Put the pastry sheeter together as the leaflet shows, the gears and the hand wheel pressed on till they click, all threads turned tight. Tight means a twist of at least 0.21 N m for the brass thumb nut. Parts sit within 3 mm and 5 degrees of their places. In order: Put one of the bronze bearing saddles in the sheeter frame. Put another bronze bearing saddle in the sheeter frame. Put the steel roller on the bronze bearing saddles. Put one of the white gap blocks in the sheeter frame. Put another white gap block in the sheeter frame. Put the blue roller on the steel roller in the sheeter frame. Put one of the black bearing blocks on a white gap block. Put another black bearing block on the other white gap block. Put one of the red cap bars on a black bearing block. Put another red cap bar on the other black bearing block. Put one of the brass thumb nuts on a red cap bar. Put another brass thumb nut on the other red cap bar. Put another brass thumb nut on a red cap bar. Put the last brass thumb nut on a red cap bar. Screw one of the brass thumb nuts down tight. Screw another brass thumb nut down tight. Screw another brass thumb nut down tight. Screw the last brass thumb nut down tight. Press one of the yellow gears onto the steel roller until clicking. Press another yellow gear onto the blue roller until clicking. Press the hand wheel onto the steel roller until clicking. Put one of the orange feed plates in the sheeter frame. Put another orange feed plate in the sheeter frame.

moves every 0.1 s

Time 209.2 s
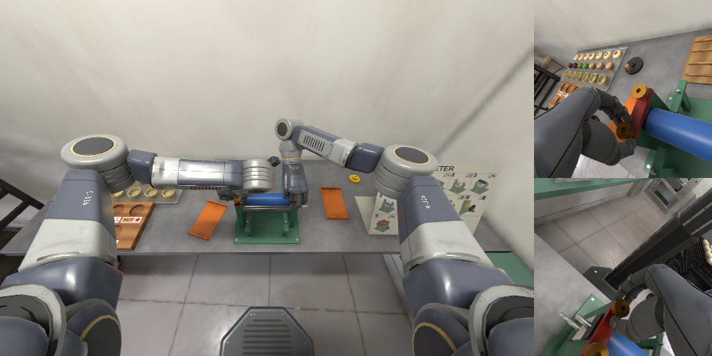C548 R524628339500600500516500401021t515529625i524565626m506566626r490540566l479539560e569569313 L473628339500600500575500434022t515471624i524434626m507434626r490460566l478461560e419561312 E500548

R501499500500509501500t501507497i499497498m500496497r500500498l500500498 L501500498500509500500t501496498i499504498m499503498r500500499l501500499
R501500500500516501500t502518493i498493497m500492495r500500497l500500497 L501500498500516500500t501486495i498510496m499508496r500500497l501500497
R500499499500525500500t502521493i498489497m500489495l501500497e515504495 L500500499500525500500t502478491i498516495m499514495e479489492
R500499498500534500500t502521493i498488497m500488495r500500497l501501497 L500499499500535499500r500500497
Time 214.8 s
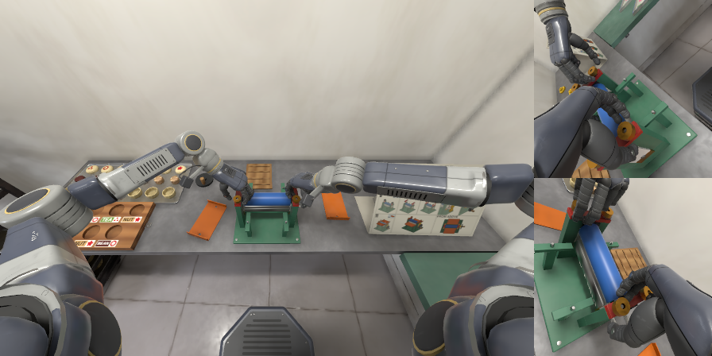C548 R525628339500600499433501575040t515519625i524574625m506574625r490541566l479540559e609550287 L472628340500600500401500514039t515480624i524425626m507426625r490460566l479461559e393577294 E500548

R500500501500473501500 L500500499500474500500
R500500501501473500500 L499499499500473500500
R500499500500472500500 L500500498500472500500e487491487
R500499498500471500500 L500500498500472500500
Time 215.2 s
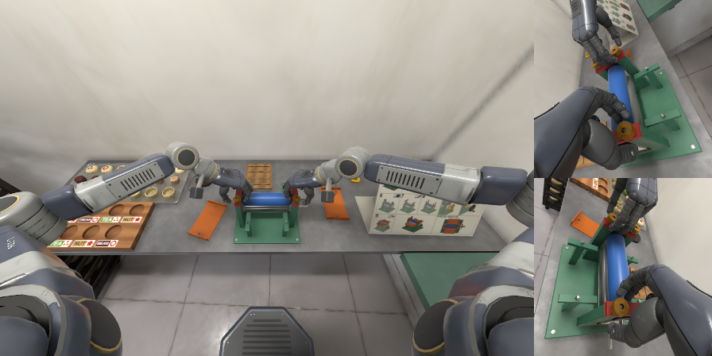C548 R525628339500600500409500542040t515519625i524574625m506574625r490541566l478539560e610555286 L472628339500600500404500473039t515480624i524425626m507426625r490460566l479461559e387574287 E500548

R500499498500468501500e495531507 L500500498500469500500
R500500499500465500500 L500499498500466500500e494490494
R499500500501464500500 L500499498500464500500
R499500500501463500500 L500500498500463500500
